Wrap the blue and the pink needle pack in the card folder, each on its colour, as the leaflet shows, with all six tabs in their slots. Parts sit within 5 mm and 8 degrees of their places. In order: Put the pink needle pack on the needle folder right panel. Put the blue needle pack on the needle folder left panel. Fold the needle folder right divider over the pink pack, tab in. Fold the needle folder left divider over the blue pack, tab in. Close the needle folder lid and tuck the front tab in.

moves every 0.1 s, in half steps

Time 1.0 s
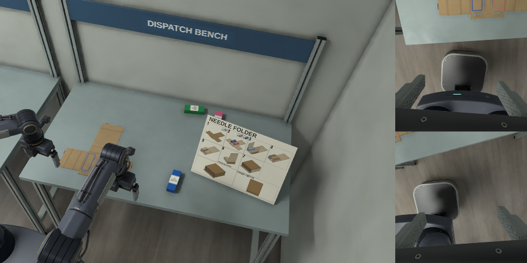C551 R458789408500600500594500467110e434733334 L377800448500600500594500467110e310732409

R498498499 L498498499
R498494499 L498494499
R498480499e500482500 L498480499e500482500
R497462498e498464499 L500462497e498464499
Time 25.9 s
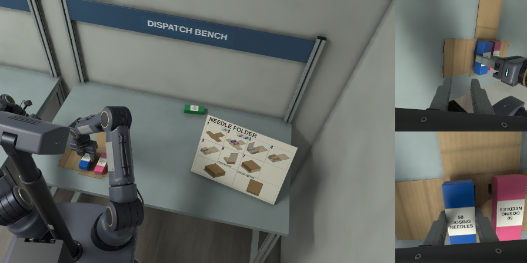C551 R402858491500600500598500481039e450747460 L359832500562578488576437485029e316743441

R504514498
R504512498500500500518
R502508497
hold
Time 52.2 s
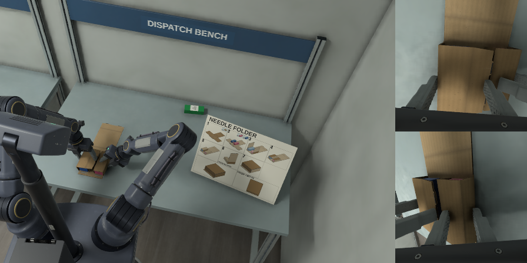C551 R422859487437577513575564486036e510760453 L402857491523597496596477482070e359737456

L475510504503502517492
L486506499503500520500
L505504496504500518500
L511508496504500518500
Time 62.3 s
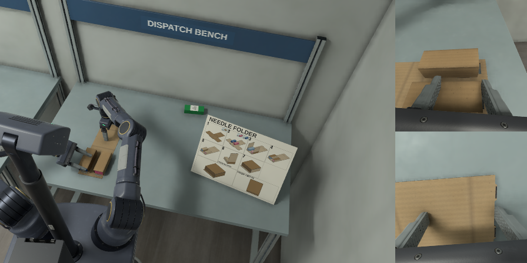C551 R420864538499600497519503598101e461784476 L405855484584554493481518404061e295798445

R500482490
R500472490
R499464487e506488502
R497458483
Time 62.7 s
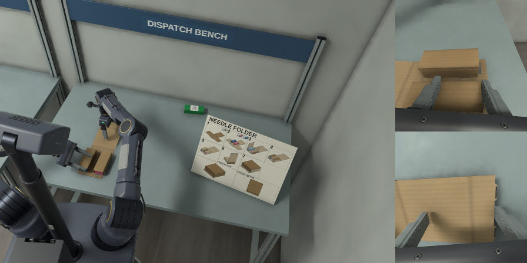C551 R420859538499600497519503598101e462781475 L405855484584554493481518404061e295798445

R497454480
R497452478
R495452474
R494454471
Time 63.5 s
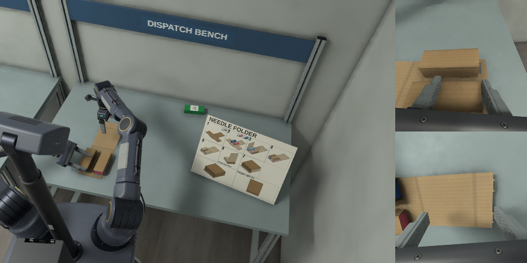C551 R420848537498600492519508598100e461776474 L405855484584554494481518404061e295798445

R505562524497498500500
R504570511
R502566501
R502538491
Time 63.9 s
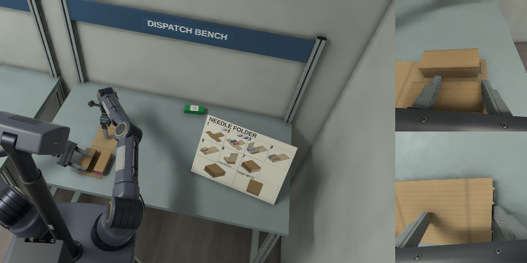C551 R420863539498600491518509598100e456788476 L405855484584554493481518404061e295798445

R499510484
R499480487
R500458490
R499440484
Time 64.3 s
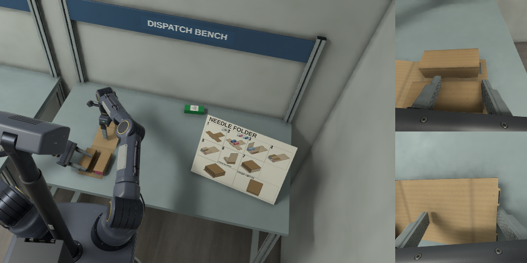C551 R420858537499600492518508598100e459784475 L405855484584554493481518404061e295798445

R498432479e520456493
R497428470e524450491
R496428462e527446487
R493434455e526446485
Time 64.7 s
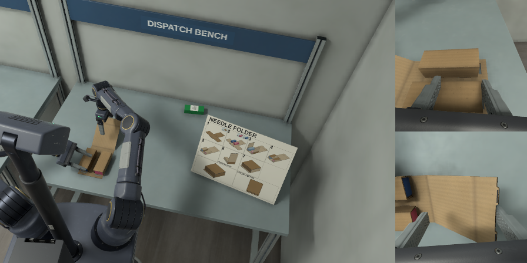C551 R419843531499600492518508598100e465772473 L405855484584554493481518404061e295798445

R493442452e525450483
R492448447e526452482
R491452441
R492460437
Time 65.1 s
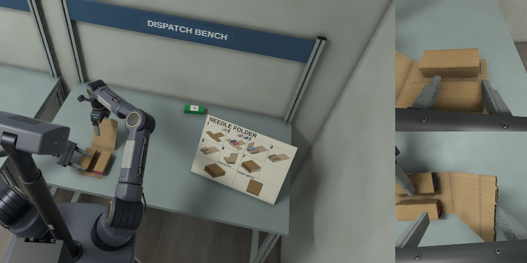C551 R417833521499600492518508598100e470761469 L405855484584554493481518404061e295798445

R491468438500500500460
R494490461508500499460
R497508483515500496460
R502510497511500498500
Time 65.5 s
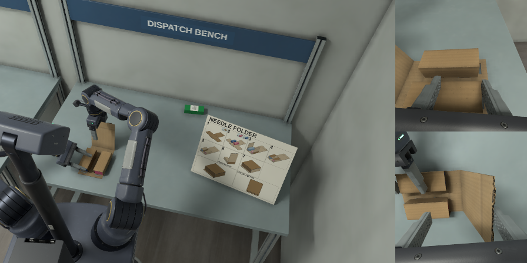C551 R415831513500600499519501598085e474753465 L405855484584554493481518404061e295798445

R501504498504500501460
R502500501500500500460
R501500498500500500460
R501500498500500500460
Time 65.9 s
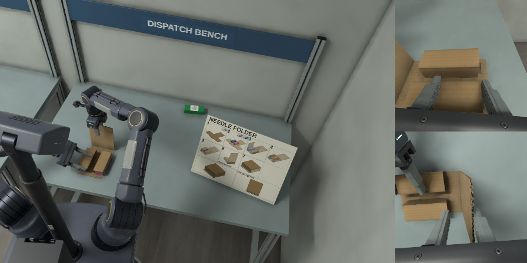C551 R415831513500600500519500598027e474753464 L405855484584554493481518404061e295798445

R501500498500500500466
hold
hold
hold
hold
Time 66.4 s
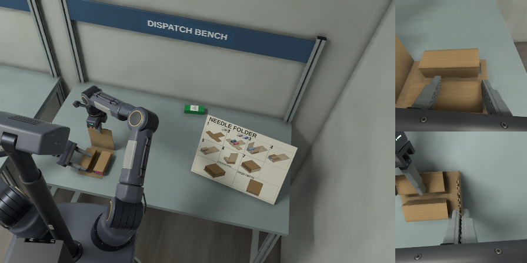C551 R415831513500600500519500598002e474753464 L405855484584554493481518404061e295798445

R502488491503498500500
R499478482508498499500
R496472465520498497500
R492470450528498496500
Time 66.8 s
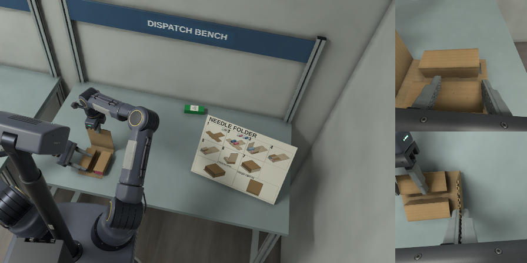C551 R415829510502600507519493598002e475748461 L405855484584554493481518404061e295798445

R491472438531498495500e506444455
R489482437528498496500
R491492438521498495500
R491496441515496496500
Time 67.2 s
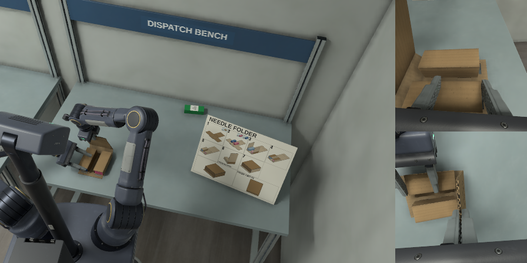C551 R412826497506596527519472594002e474737452 L405855484584554494481519404061e295798445

R493502442514496498500
R493506445514498498500
R494504454508498499500
R496504465503498500528
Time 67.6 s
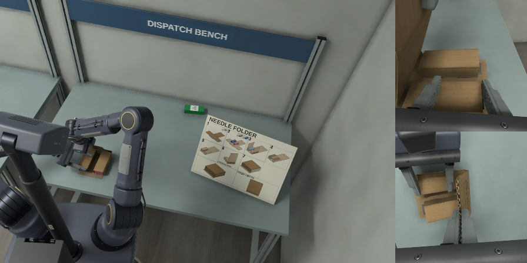C551 R411828488507593537518462591002e471732448 L405855484584554493481518404061e295798445

R499502477
hold
hold
hold
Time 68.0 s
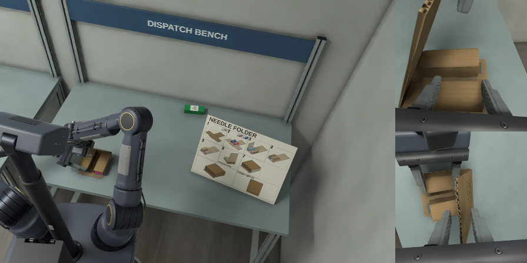C551 R410828485507592538518462591030e470732447 L405855484584554493481518404061e295798445

hold
L498504499
L492492497
L482476494
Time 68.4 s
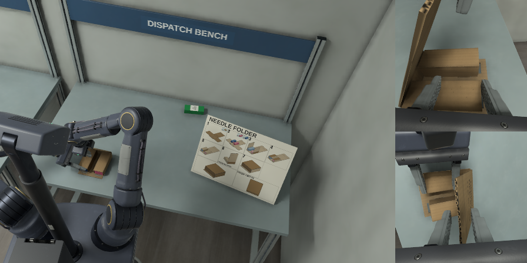C551 R410828485507593537517462591030e470732447 L404855484583555493481518403060e295797445

L461458499498500503500
L440452511498500503522
L448456534492500504500
R502496497 L470462555484500505500
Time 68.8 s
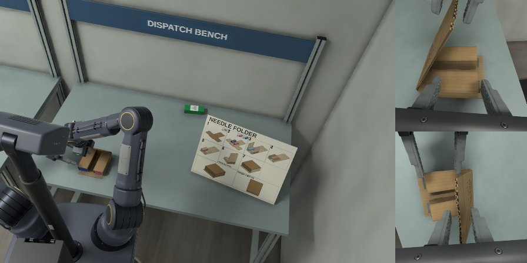C551 R410828485507593537517462591030e470732447 L393846487582556492481514403060e291791440

R500482493 L498464573475500507500
R500466483498500499500 L516466583471500509500
R497458468494500501500 L526468579471500509500
R493458452486500502470 L535472568472500507500
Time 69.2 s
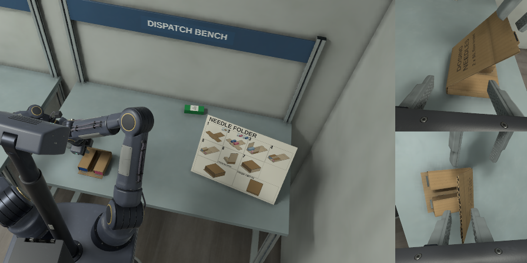C551 R410822482507593536518464592030e472729444 L395839504579558481481494402082e303787454

R491478441476500505500 L556482536482500504500
R491498438471500506500 L574492507490500503500e548508540
R492506447474500505500 L569498491
R493506462480500503500 L551502485
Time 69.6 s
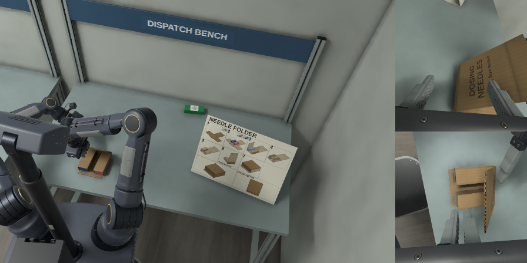C551 R408820471504598520518479596007e474729443 L406837508578558475480484403082e314787463

R497502480 L525510476
L505520469
L494528468
R500502497 L494532468
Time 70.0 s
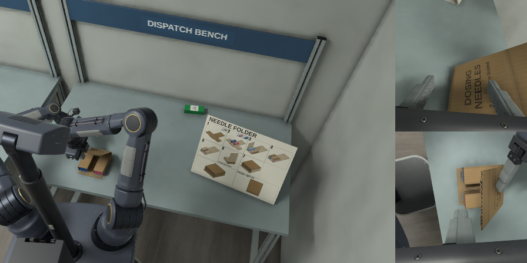C551 R407820468503599514518485597000e474729443 L411840504578558475481484403082e312788462

R500518497e499512514 L496534472
R501540496 L497534478
R502566497 L497534483
R502586494 L499534487
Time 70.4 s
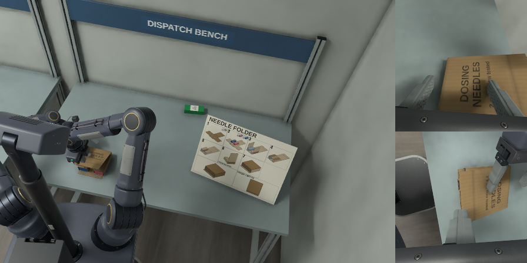C551 R407826467503599514519486597000e472732447 L410847498578558475481484403083e310792461

R500596493 L500534490
R500594493 L500528493502500501496
R499574494 L499516494
R502550494e483528527 L499508494
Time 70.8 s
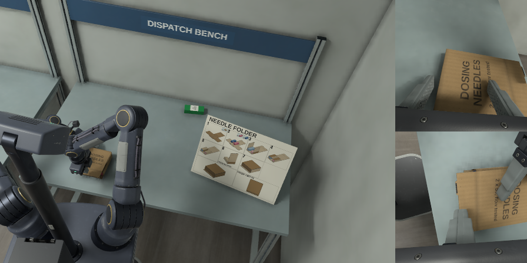C551 R406848466503599514519486597000e465740455 L409854497578558475481484403082e309795461

R502524497e495518516 L501502496500500500506
Re501506506
hold
hold
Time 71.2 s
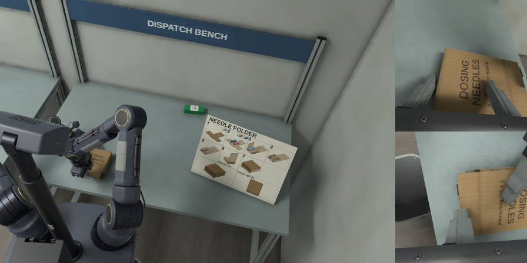C551 R407851466503599514518485597000e464742457 L409854497578558475481484403078e309795460

L501500498
hold
hold
hold
R498510499499502502500 L504494495500502500496
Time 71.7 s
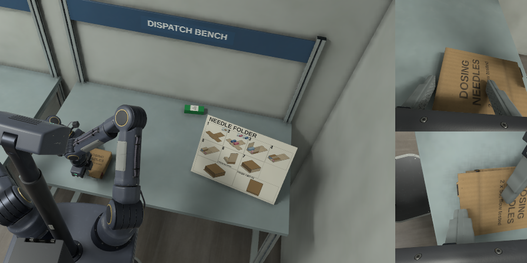C551 R407851466503599514519486597000e464742457 L409854497578558475481484403078e309795460

R498520499499504502500 L505490496500504500500
R500526500 L504492498502504501500
R500526500500502500500
R500524503 L502498497
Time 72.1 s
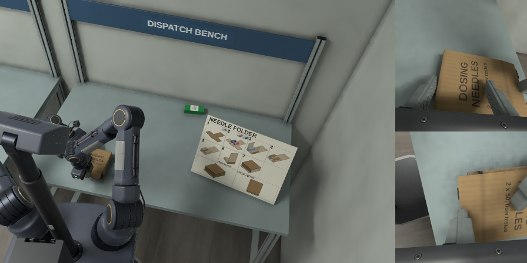C551 R406857466503599513521486597000e462744459 L409853496577558474479485403075e310794461

R502520504
R503520510
R505518514
R505512516
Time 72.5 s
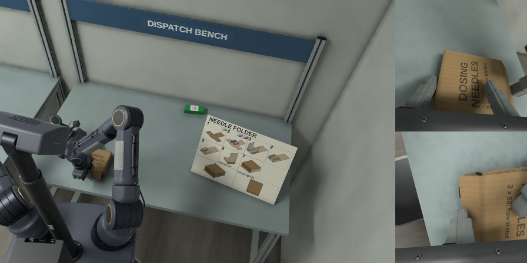C551 R406860468503599513521487597000e461747461 L410853496577558474479485403075e310794461

R505506516
R507502518
R506498519
R506498519
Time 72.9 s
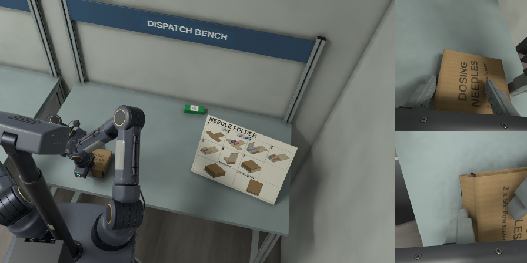C551 R407861471503599512521487597000e462748462 L410853497577558475480485403075e310794461

R504498515
R504498511 L502502491
R502500507 L502506491
R502502504 L500510493
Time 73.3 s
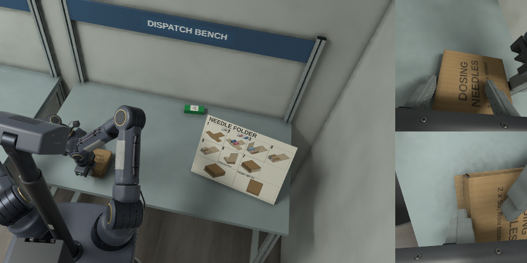C551 R408861473503599513521487597000e462748462 L410854497577558475480486403075e310794461

R502502501 L500512493497502500500
R501500498 L500512493
R500500497 L500512493
R501498496 L500512493
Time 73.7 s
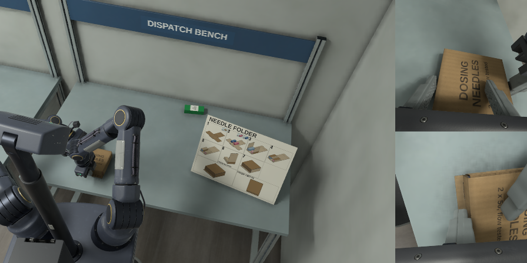C551 R407862473503599513521487597000e462749462 L410855497578557474479485403075e310795461

R500498493 L500512493
hold
hold
hold
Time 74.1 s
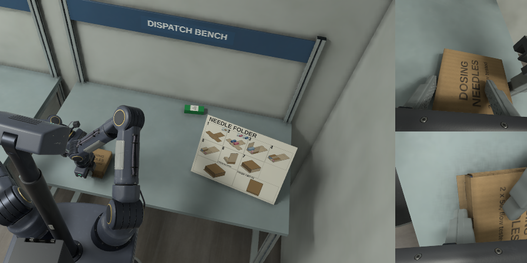C551 R407862472503599513521486597000e461748462 L410855497578557474479484403075e310796461

R498486489 L501506496500502503509
R497470478 L500496497502502504500
R494442468499500502500 L496470499503502510500
R496418462494500501540 L486440502505502514500
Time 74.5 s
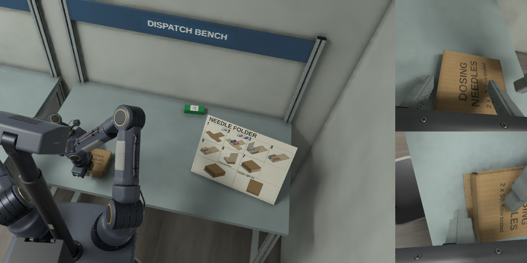C551 R406853467502599513521487597000e463744459 L409851497575561473479484404084e311793461

R496402462492500501540e542460466 L470418503506504522500
R497402468486500502540 L457412501506504529500
R498424476486500502540 L463428500505504526500
R499452484492500501540 L473452500504504518500
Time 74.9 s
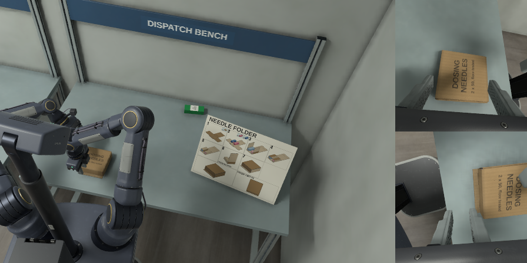C551 R405836462501600505521495598025e471736452 L402836497563573475479485403084e312773458

R498476493494500501535 L486476499503502510500
hold
R501500498
hold
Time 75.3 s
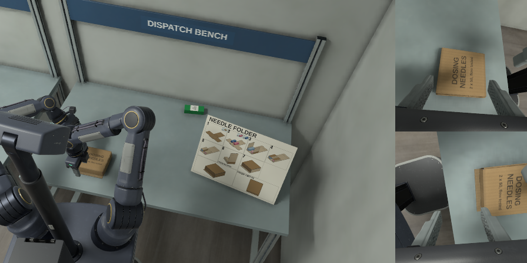C551 R405833461501600503521497598060e472736451 L400833498560576475479485403084e312769457

hold
hold
hold
R501500498
